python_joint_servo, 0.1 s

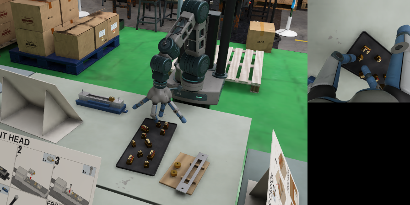R joints -20 42 1 136 0 43 -15, 460 -40 908, 0 0 -100, 99 -12 0, 29, tips 0 -24 158, 124 0 138, 0 24 157, -124 0 138. Torso joints 583. Base. Camera 1657 306 1703, -83 -26 -50, -32 95 4
arm.servo_j([-0.357, 0.741, 0.025, 2.370, -0.002, 0.747, -0.262])
arm.gripper.move(0.029)
arm.move_thumb(0.000, -0.024, 0.158)
arm.move_index(0.124, 0.000, 0.138)
arm.move_middle(0.000, 0.024, 0.157)
arm.move_ring(-0.124, 0.000, 0.138)
torso.move(0.583)
base.move(0.000, 0.000, 0.000)

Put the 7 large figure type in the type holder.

arm.servo_j([-0.361, 0.737, 0.048, 2.366, -0.001, 0.728, -0.245])
arm.gripper.move(0.028)
arm.move_thumb(0.000, -0.023, 0.158)
arm.move_middle(0.000, 0.023, 0.157)
